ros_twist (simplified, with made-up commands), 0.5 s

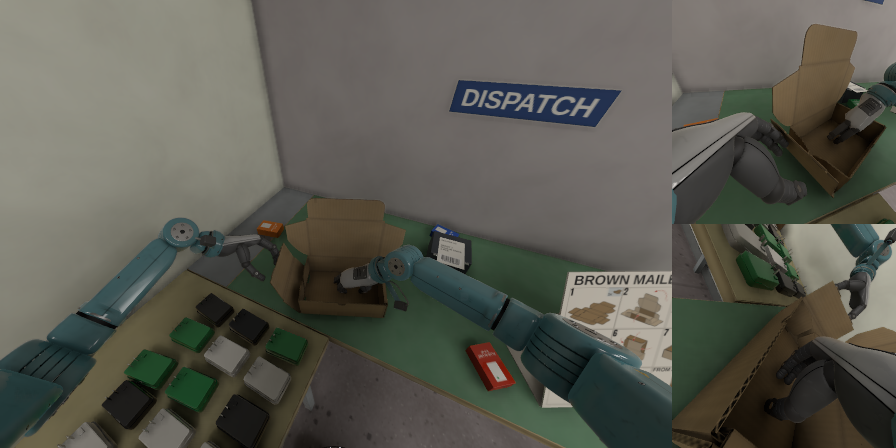R 525 12 19, 28 3 -96, -3 100 2, 33, tips 15 22 125, 21 69 125, 4 72 125. L 500 241 115, -27 -63 -73, -95 27 12, 54, tips 15 -13 124, 21 -85 125, 4 -80 126. Base. Camera 146 11 602, 75 10 -65, 13 -99 0

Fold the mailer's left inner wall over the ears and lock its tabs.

right_twist: {linear: {x: 0.000, y: 0.000, z: 0.000}, angular: {x: 0.00, y: 0.00, z: 0.00}}
right_gripper: {position: 0.040}
right_thumb: {thumb_x: 0.000, thumb_y: 0.000, thumb_z: 0.000}
right_index: {index_x: 0.000, index_y: 0.004, index_z: 0.000}
right_middle: {middle_x: 0.000, middle_y: 0.000, middle_z: 0.000}
left_twist: {linear: {x: 0.007, y: -0.133, z: 0.018}, angular: {x: 0.24, y: -0.30, z: -0.54}}
left_gripper: {position: 0.051}
left_thumb: {thumb_x: 0.000, thumb_y: 0.000, thumb_z: 0.000}
left_index: {index_x: 0.000, index_y: 0.007, index_z: 0.000}
left_middle: {middle_x: 0.000, middle_y: 0.000, middle_z: 0.000}
cmd_vel: {linear: {x: 0.000, y: 0.000}, angular: {z: 0.000}}
